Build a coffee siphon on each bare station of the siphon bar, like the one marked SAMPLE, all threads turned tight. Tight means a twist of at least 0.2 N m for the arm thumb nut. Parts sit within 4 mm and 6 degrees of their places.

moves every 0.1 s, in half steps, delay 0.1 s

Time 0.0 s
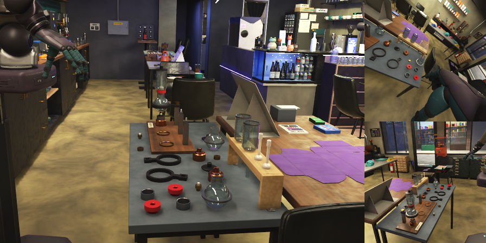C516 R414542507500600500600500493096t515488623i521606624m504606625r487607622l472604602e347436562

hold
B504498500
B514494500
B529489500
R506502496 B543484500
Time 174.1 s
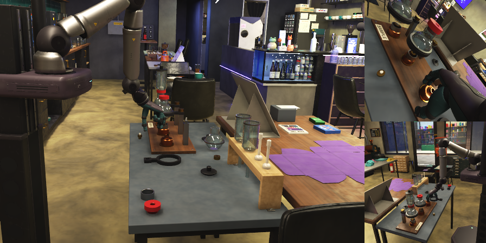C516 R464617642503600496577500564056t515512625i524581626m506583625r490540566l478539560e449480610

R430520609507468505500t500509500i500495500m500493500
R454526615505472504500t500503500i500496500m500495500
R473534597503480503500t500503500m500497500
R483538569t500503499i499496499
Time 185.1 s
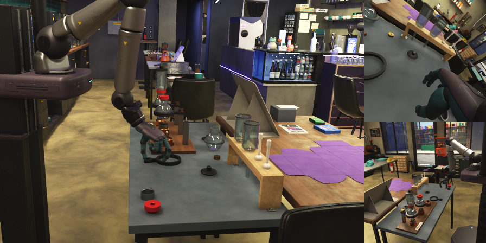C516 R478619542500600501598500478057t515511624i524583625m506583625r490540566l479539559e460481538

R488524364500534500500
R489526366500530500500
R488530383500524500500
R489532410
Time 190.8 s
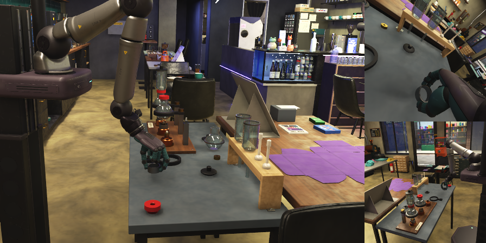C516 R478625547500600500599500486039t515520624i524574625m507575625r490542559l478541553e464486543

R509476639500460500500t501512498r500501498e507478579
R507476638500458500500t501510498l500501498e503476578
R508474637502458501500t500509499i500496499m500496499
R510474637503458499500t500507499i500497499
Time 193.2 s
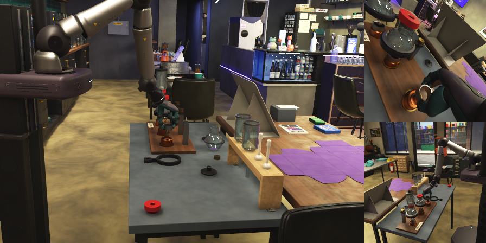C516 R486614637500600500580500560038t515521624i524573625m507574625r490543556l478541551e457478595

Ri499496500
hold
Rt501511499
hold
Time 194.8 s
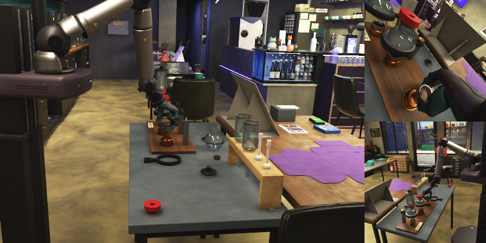C516 R485616637500600500580500560038t515521624i524573625m506574625r490543557l478542551e458480594

R496528498i500498500r500499502
R496532498r500499502l501499502
R498530499t500509499i499496500m500496499
R499526497m500495499r500500499l501500500
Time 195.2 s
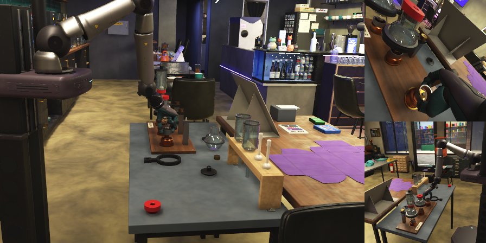C516 R485621637500600500580500560039t515520624i524574626m507575625r490542558l479541553e460485595

R499520497l500501499
R497518497t501506499i500497499m500497499
Rt500502500i500499500m500499500r500500501l500500501
Rt500499500i500501500m500501500l500499501
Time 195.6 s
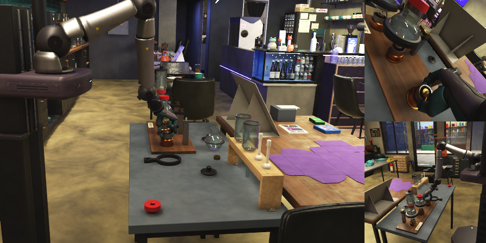C516 R485625636500600500580500560039t515520624i524573625m507575625r490542558l478542552e462488596

R498500499t500497500i500503500m500503500
Rt500495500i500505500m500505500
Rt500493500i500507500m500506500r500499503l500500502
Rt500495500i500505500m500503500r500498503
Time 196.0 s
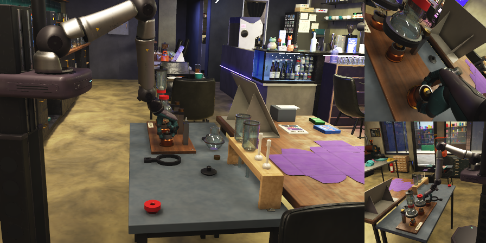C516 R485625636500600500580500560047t515516625i524578626m507579626r490542559l478541553e462488596

Ri500502500r500498504
Rr500499503l500500502
hold
Rr500500502
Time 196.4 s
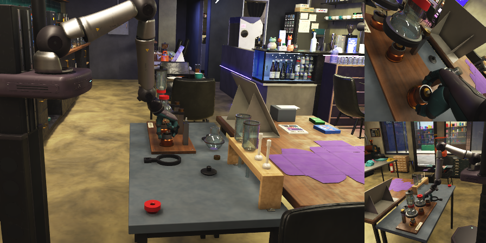C516 R485625637500600500580500560054t515512625i524581626m507581626r490540564l478541557e462488596

Rr500501502l501499503
hold
Rl501499502
hold
R498490499
R498474499
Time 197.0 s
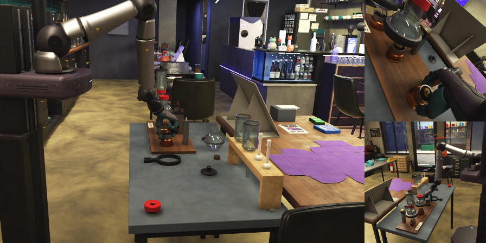C516 R485625637500600500580500560054t515512625i524581626m507581626r490540566l479539559e462488596

R498452499500504500500t500505500i500495500m500495500
R499428497500512500500
R494426489500526500500t500505500i500496500m500496500
R489440471500546500500t500504499m500498499
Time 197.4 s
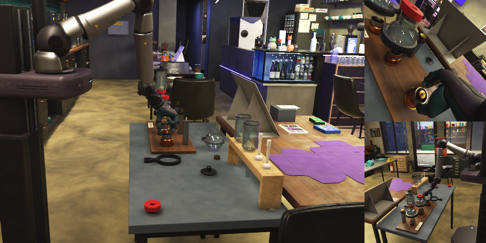C516 R485615636501600500583499555044t515517625i524576626m507576626r490540566l479539559e456479596

R480470456500562500500t501510498i499495499m500495498r500500498l500500498
R478494445500572500500t500501500i500499500m500499500r499500500l500499500e460486552
R477510442500576500500t500497501m500501501r500500501l500500501e471504551
R479516443500576500500r500500501
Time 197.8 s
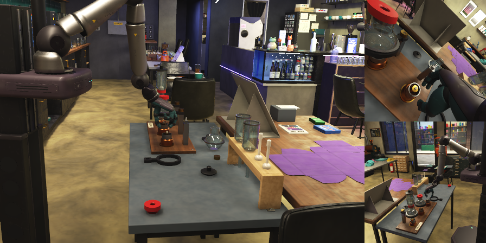C516 R482612629500600501598500520039t515520624i524574625m507574625r490540566l479539559e449474604

R478520445498576499500
R479520447498576499500
R479520449498576499500
R480520450500576500500
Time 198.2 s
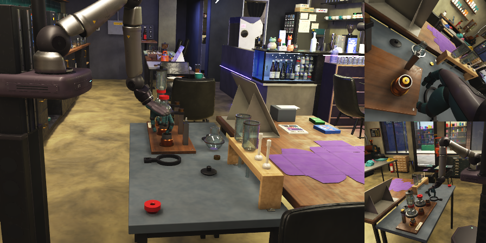C516 R479616620501600500597499477042t515518625i524575626m507575625r490540566l479539560e447477611

R480522450500574500500
R480522450500574500500
R480522452499574502500
R479524449499576502500
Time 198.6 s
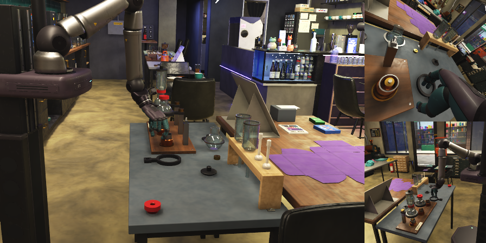C516 R476619612501600500579500439042t515518625i524575626m507575625r490540566l479539560e449481612

R479524447499576502500
R478526446500576500500
R476528441500576500500
R474530436500576500500
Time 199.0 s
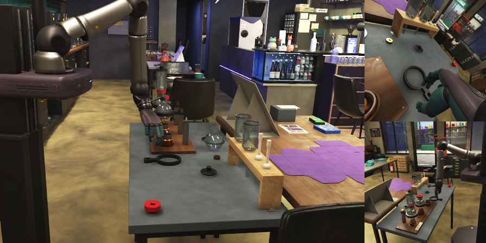C516 R473624604500600500545500411042t515518625i524575626m507575625r490540566l479539560e454486608

R474530434500564500500
R475530437500542500500
R480524450500522500500
R487516466
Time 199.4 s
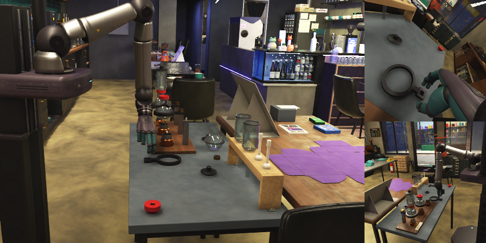C516 R469629593500600500517500402042t515518625i524575626m507575625r490540566l479539560e460491603

hold
hold
hold
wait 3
R497518497
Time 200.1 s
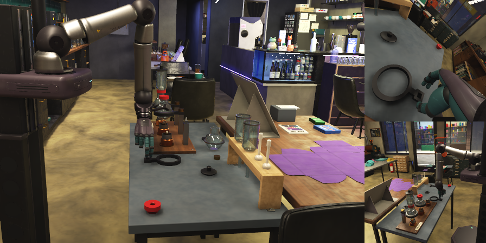C516 R468630592500600500516500401042t515518625i524575626m507575625r490540566l479539560e460492603

R495536496502500501500
R495546496
R496538498
R496524498
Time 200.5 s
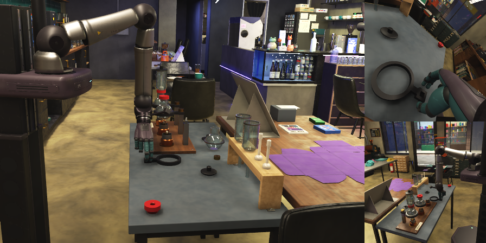C516 R468636591500600500516500401042t515518625i524575626m507575625r490540566l479539560e462498604

R498510499
hold
R498500499500500500500t500503500i500499500m500499500
Rt500502500m500498500
Rm500499500
Rt500510498i499495499m500496499r500500499l500500499
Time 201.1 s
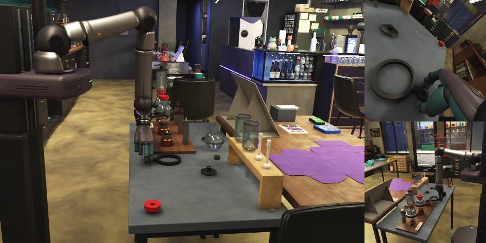C516 R468637591500600500516500401040t515519625i524574626m507574625r490540566l479539560e462499604

R499500497t501517496i499491498m500493498r500500497l500500497
Rt501519495i499490498m499492497l501500497
Rt501516496i499492499m499492498r500500497
Rt503526491i499486497m499487496r500500497l501501498
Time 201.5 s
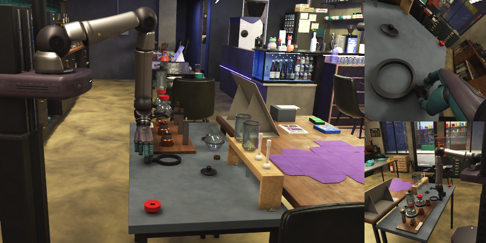C516 R468638591500600500516500401025t515529623i523569625m506570624r490540563l479539557e462499604

Rt503528489i499485496m500487495l500500498
Rt503530488i499483495m500484494r500500497l500500498
Ri498483495l500500498
Rr500501497l500501498
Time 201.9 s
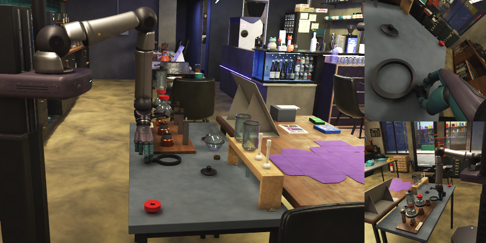C516 R468637591500600500516500401024t515529623i524568625m507569624r490540560l479540554e462499604

Rl500501498
hold
Rt504530488r500501498l500501498
R498492499
R498478499
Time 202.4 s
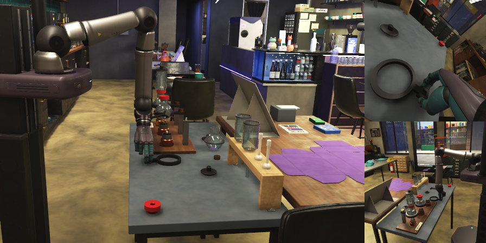C516 R468637591500600500516500401024t515529623i523568625m507569624r490541557l478541552e462499604

R498456499500492500500r499501499e487460499
R498432499500478500500e476436500
R500418500500460500500e462418507
R503414503499442502500e452412510
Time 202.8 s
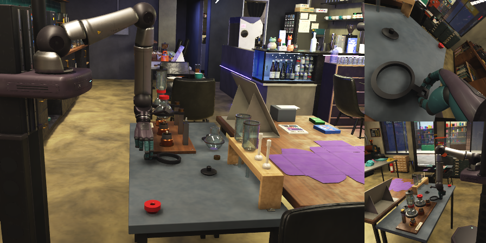C516 R468630591499600500523500403024t516529623i523568625m507568624r490542556l478542551e459490604

R510420511499430502500
R518432523501424503500
R525444533501422503500
R528452536501422503500
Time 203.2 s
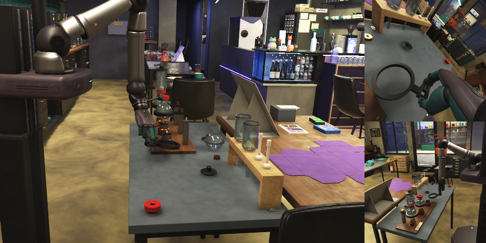C516 R470618594498600500558501419024t516529623i523568625m507568624r490542556l478542551e451477605

R529458539502422501500
R530462537502422501500
R531466540504422502500
R531470540504422502500
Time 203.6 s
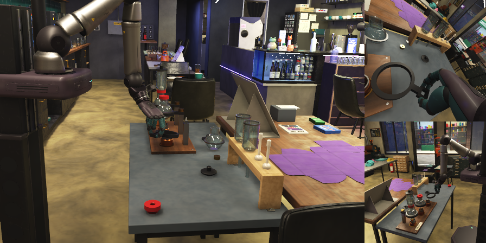C516 R475611600497600499588503452024t516529623i523568625m507568624r490542556l478542551e447470603

R531472538503422503500
R531472538504422502500t503531487m499486495r500501500
R531472540505420502500
R531472540505420502500
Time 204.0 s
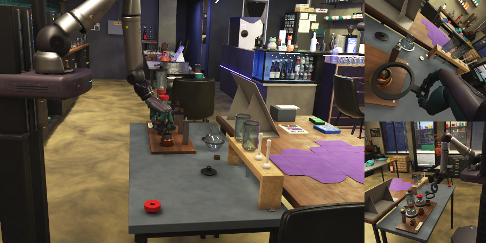C516 R481607607495600498600505496024t515529623i523568625m506568624r490543556l478542551e447466595

R531474538505422502500
R532474540505422502500
R532474540507422503500
R532474540507422503500
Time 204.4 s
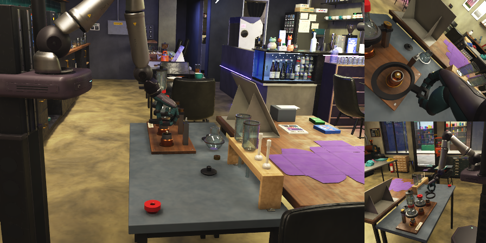C516 R486603614494600498591507540024t515529623i523568625m506568624r490543556l478542551e451464580

R535474539507422503500
R534476541507422503500
R538474543507422503500
R539474546507422503500
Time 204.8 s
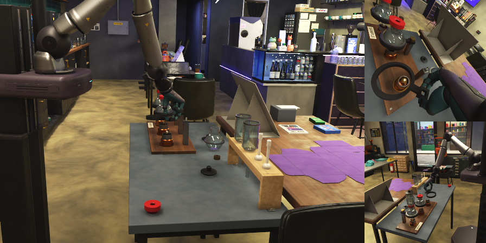C516 R491599621492600497564507576024t515529623i523568625m506568624r490543556l478542551e458471559

R544474548509422504500
R546474551509422504500e548628412
R550478555511422505500e547632453
R552484560511422505500e548630501
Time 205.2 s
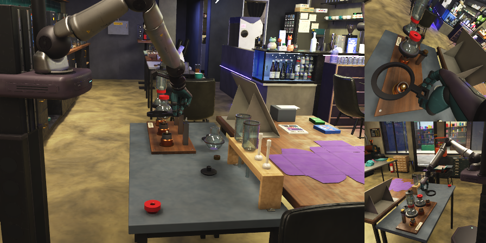C516 R498596629491600497524505597024t515529623i523568625m506568624r490543556l478542551e466489543

R547498558509434504500e542616529
R535516546505454502500
R520526529504476502500
R509520515
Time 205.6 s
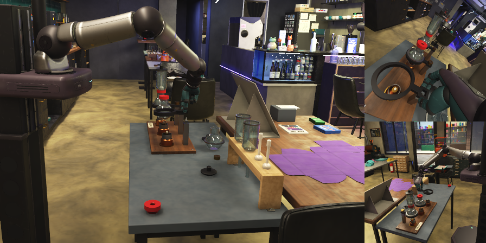C516 R506596638490600498489501599024t515529623i523568625m506568624r490543556l478542551e472506549

R504510506
hold
hold
hold
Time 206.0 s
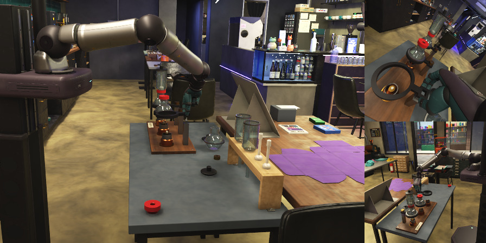C516 R507599640490600498487500599024t515529623i523568625m506568624r490543556l478542551e472508550

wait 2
R499504497498500504500
R500508496499502508500
R500514496
R500514496
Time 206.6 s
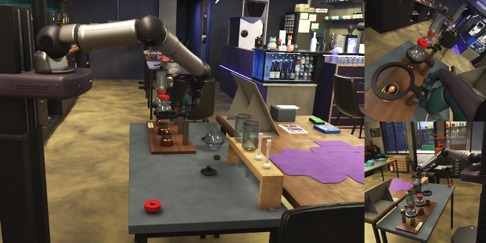C516 R507600640487599498487501599024t515529623i523568625m506568624r490543556l478542551e473509551

R497518497
R499520497
R499520497
R499516497
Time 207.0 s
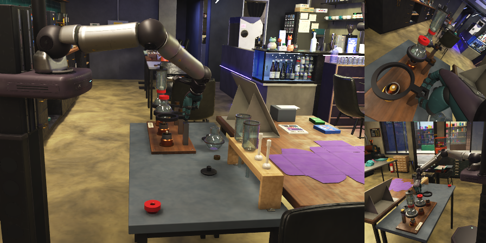C516 R507603639487599498488500599024t515529623i523568625m506568624r490543556l478542551e473512551

R499514497
R498514499
R498514499
R498514499t503524491i499487496m500490497
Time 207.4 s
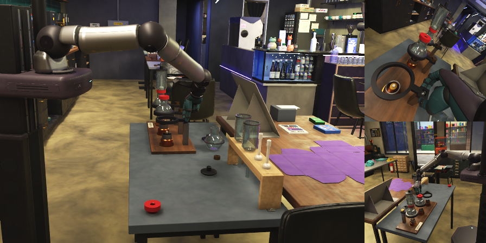C516 R507606639487599498488500599024t515529623i523568625m506568624r490543556l478542551e473514552

Rt501508498i500496499m500496499
Rt500499500i500501500m500501500
Rt500497500i500503500m500503500
Rt500496500i500505500m500505500
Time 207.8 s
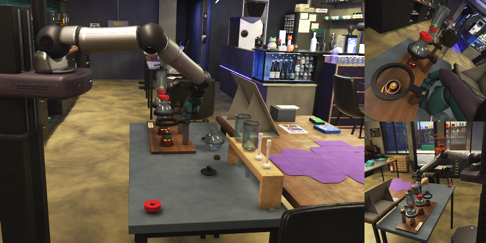C516 R507607639487599498488500599029t516526624i524570625m507570624r490543556l478542551e473515552

hold
Rt500495500i500501500m500501500r500499501l500500501
Rr500497503l500500503
Rr500498506l500499503
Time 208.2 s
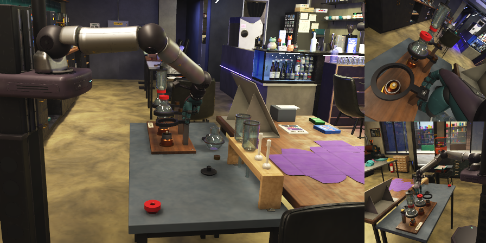C516 R507608639487599498488500599036t515522624i524573625m507573624r490542557l478541552e473515552

Rt500499501m500500501r500499506l501498505
Ri500501500r500500503l500499503
Rr500500502l500500503
Rr500500502l500500502
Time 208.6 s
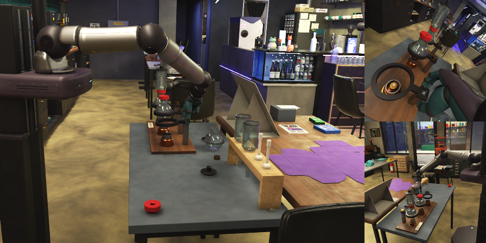C516 R507608639487599498488500599038t515521625i524573625m507573625r490540564l478540558e473515552

hold
Rr500500502l501500501
R496490498t500499500m500501500r500500502l501500501
R496476498
R497452497500506500500l500499501
R499428497500516500500
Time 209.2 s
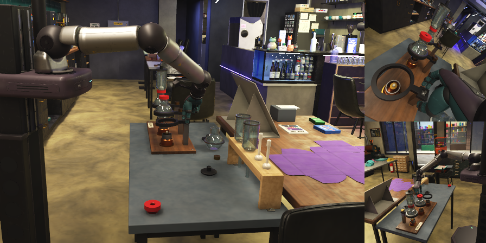C516 R507606639487599498488500599039t515520625i524573625m507574625r490540566l479540559e473512551

R507432488497532501500
R524462471497550501500
R538500458496564500500
R543524451496572500500
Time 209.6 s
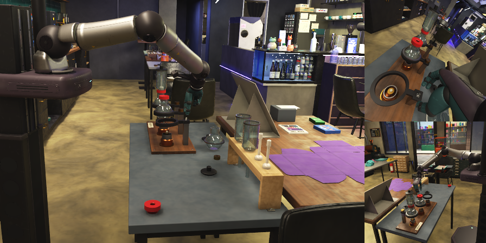C516 R509597637486599499507502600039t515520625i524574625m507574625r490540566l478539560e471502548

R542534455496574500500
R538538458494574499500
R535538461495574498500
R532538462495574498500
